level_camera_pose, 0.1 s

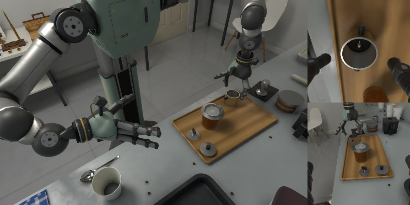R -56 397 357, 85 19 49, 50 0 -87, 126, tips 0 -76 145, 23 103 129, 0 74 147, -23 103 129. L 330 571 634, 0 100 -1, 42 0 -91, 79, tips 0 50 145, 23 -103 129, 0 -47 147, -23 -102 130. Base. Camera 661, -4 71 71, 100 5 0
R486599339585519549550500413126t500500500i500500500m500500500r500500500 L583643409500600499542500409079t500500500i500500500m500500500r500500500 B500500500

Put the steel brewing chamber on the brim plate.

L583644408500600499542500409079t500500499i500500501m500501500r500499499
